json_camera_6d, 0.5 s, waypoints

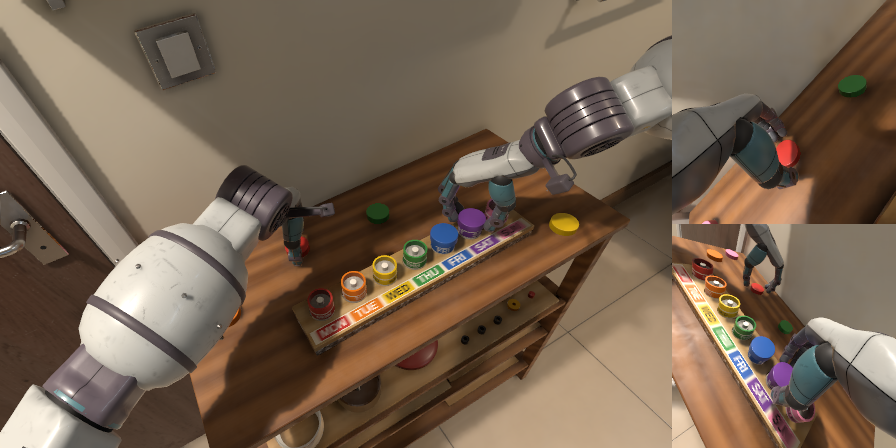R 252 -14 721, 11 68 72, -83 -34 44, 44, tips 22 25 153, 30 90 154, 5 88 154. L -81 35 783, 11 68 73, 11 72 -69, 63, tips 21 -16 153, 29 -99 154, 6 -99 154. Camera 609, -11 -68 -73
{"right": {"position": [0.252, -0.014, 0.721], "rotation": [-0.544, 0.652, -0.528, -0.832, -0.336, 0.442], "gripper": 0.044, "thumb": [0.022, 0.025, 0.153], "index": [0.030, 0.090, 0.154], "middle": [0.005, 0.088, 0.154]}, "left": {"position": [-0.081, 0.035, 0.783], "rotation": [0.988, -0.156, -0.005, 0.110, 0.718, -0.688], "gripper": 0.063, "thumb": [0.021, -0.016, 0.153], "index": [0.029, -0.099, 0.154], "middle": [0.006, -0.099, 0.154]}}

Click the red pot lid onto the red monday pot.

{"right": {"position": [0.234, -0.035, 0.710], "rotation": [-0.544, 0.652, -0.528, -0.832, -0.335, 0.442], "gripper": 0.062, "thumb": [0.021, 0.016, 0.153], "index": [0.030, 0.099, 0.155], "middle": [0.005, 0.099, 0.154]}, "left": {"position": [-0.080, 0.039, 0.788], "rotation": [0.988, -0.156, -0.005, 0.110, 0.718, -0.687], "gripper": 0.033, "thumb": [0.021, -0.032, 0.153], "index": [0.029, -0.083, 0.154], "middle": [0.006, -0.083, 0.154]}}
